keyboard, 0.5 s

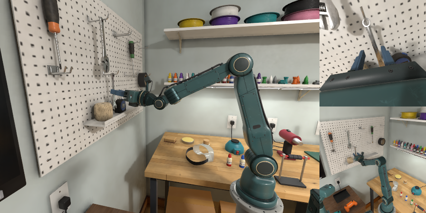R -197 69 680, -93 -16 34, 32 12 94, 46. Camera 509, 0 20 98, 100 -1 0

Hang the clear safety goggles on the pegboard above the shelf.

> d50 r1 s11
